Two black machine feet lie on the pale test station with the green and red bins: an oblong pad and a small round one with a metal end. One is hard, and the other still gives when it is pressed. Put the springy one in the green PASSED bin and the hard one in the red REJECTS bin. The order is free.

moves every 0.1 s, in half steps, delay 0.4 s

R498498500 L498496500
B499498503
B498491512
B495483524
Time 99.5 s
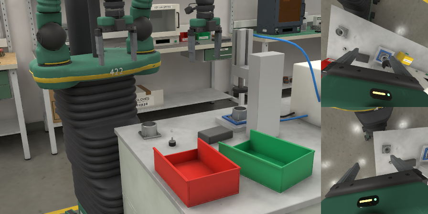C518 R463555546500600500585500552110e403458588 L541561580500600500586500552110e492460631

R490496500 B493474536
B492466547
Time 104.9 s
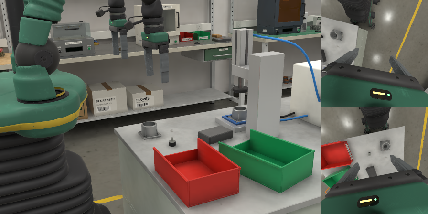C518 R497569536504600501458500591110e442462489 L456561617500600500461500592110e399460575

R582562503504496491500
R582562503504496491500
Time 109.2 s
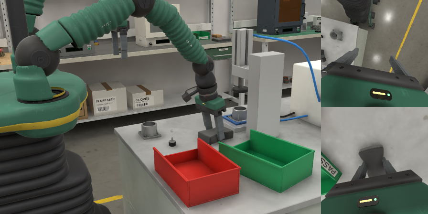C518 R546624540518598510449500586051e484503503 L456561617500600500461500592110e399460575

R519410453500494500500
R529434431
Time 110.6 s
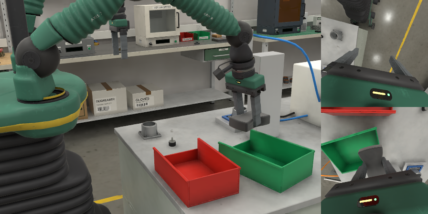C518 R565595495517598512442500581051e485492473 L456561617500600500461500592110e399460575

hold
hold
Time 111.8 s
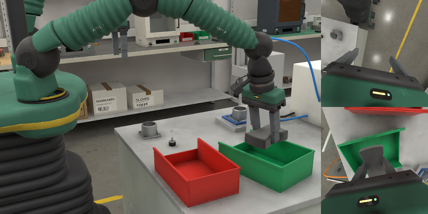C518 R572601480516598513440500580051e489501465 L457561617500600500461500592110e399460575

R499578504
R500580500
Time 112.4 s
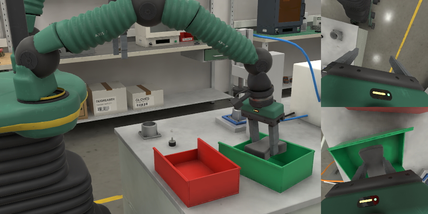C518 R572613480516598513439499580051e492507466 L456561617500600500461500592110e399460575

hold
hold
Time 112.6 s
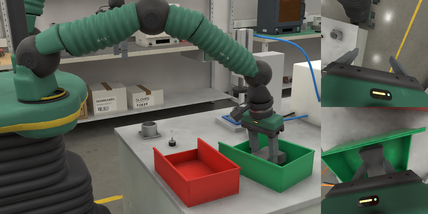C518 R572620480516598513439499580051e494512465 L457561617500600500461500592110e399460575

hold
R498496500500500500529
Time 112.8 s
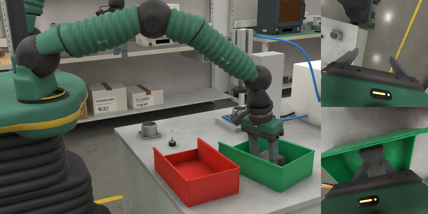C518 R572622480516598513439499580051e494514466 L457561616500600500461500592110e398460575

hold
hold
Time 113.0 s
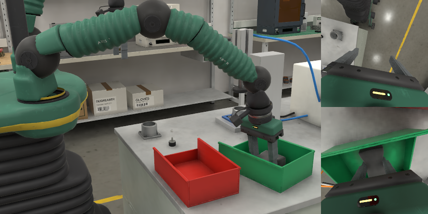C518 R572622480517598513439500579051e494514465 L456561617500600500461500592110e399460575

hold
hold
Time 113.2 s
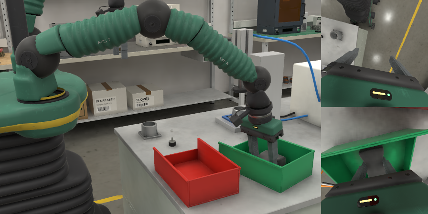C518 R572622480517598513439500579052e494514465 L456561617500600500461500592110e399460575

hold
R498482500
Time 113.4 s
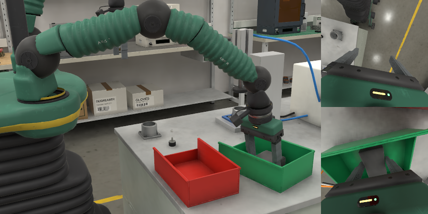C518 R572622480516598513439500579080e494514465 L456561617500600500461500592110e399460575

R498456500
R493426504498500500500
R485402507
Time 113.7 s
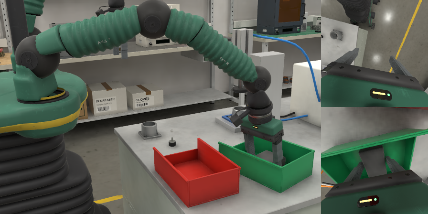C518 R572622480516598513439500579080e494514465 L456561617500600500461500592110e399460575

R468400521496500503496
R445416540495498507500
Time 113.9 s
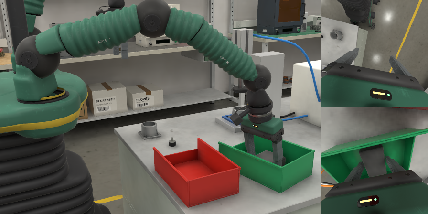C518 R572620480516598513439500579080e494513465 L457561617500600500461500592110e399460575

R424442557495498507497
R412470567495498507500
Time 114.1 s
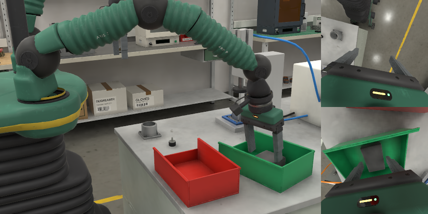C518 R572612481516598512439500579080e493508466 L457561616500600500461500592110e399460575

R406488570495498507500
R404496571495498507500
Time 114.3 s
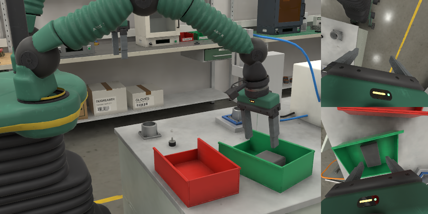C518 R568602483516598511439501579076e489500467 L456561616500600500461500592110e399460575

R404498571495498507495
R404498571495498507500
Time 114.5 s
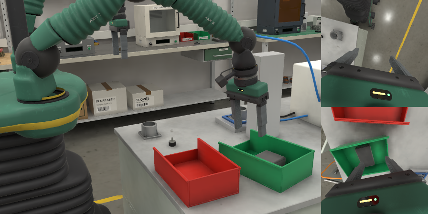C518 R560598489514599510438501579075e485492470 L456561616500600500461500592110e399460575

R404498571497498507500
R404498571497498507500
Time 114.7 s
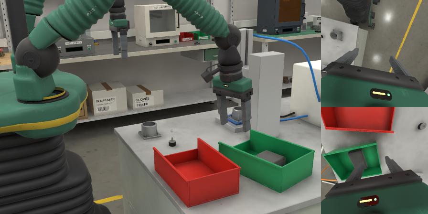C518 R551597496512599508438501578075e481486474 L456561617500600500461500592110e399460575

R406504568496498509496
R407516566495498507500
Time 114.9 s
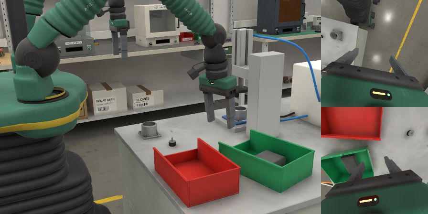C518 R541597503510599506437501578070e476482478 L456561617500600500461500592110e399460575

R414534561495498507500
R423556555495498507500
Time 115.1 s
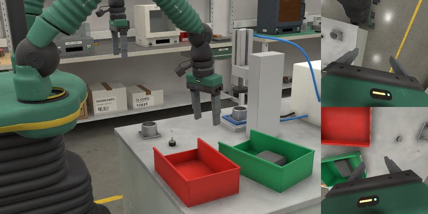C518 R531597510508600505437501577070e472478483 L456561617500600500461500592110e399460575

R441564541495498507500
R462558524497498505500
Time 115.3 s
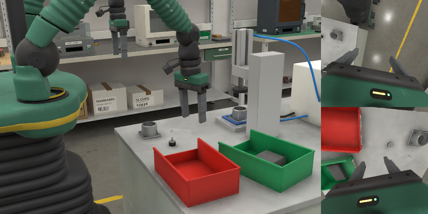C518 R522598517506600503436501577066e469476487 L456561617500600500461500592110e399460575

R482538510
R491518504500500502500
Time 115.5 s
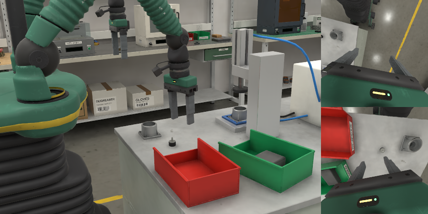C518 R513603524504600502436501577066e467476492 L456561617500600500461500592110e399460575

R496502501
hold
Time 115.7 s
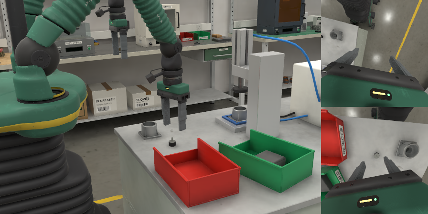C518 R507610527501600500435501576066e468479497 L456561617500600500461500592110e399460575

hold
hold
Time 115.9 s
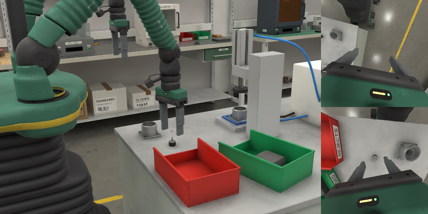C518 R506614528501600499435501576066e469481500 L456561617500600500461500592110e399460575

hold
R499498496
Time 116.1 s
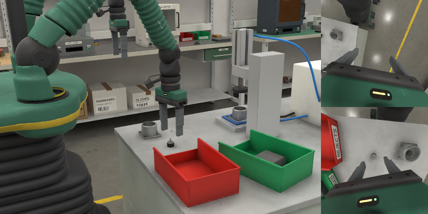C518 R506614529500600499435501576066e470482500 L456561617500600500461500592110e399460575

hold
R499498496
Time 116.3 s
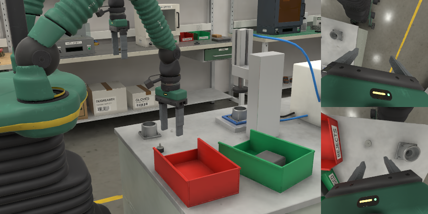C518 R506614529500600499435500576066e470482500 L456561617500600500461500592110e399460575

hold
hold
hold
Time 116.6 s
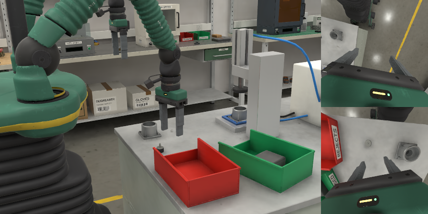C518 R506614529500600499435500576066e470482500 L456561617500600500461500592110e399460575

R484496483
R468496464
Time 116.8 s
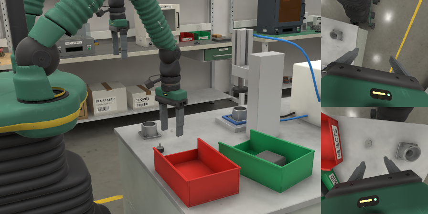C518 R506614528500600500435500576066e470482500 L456561617500600500461500592110e399460575

R452498445
R445506440502498500500
R458526456
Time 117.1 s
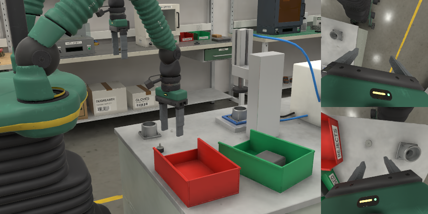C518 R506614528500600499435500576066e470482500 L456561617500600500461500592110e399460575

R479546478
R494548493
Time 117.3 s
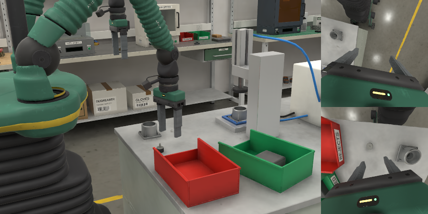C518 R503614525500600499435500576066e469480498 L456561617500600500461500592110e399460575

R500538498
R500520500
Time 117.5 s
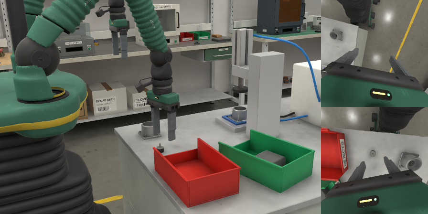C518 R498614519500600500435500576066e467478496 L456561617500600500461500592110e399460575

hold
hold
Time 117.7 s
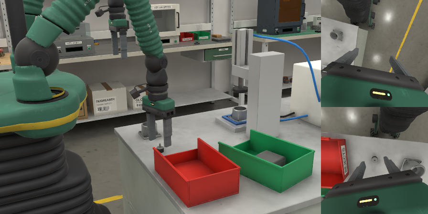C518 R495619516500600501434500575066e469480496 L456561617500600500461500592110e399460575

hold
hold
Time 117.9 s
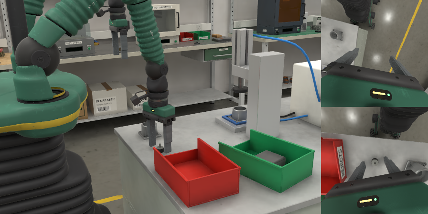C518 R495624516500600500434500575066e472483498 L457561617500600500461500592110e399460575

R500498498500500500460
R498496498500500500460
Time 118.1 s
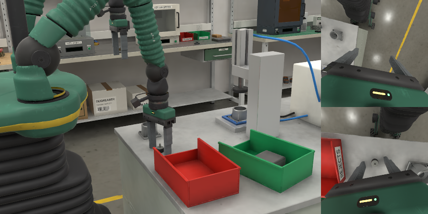C518 R495625516500600500434500575066e472484499 L456561617500600500461500592110e399460575

R498496498500500500460
R498498498500500500473
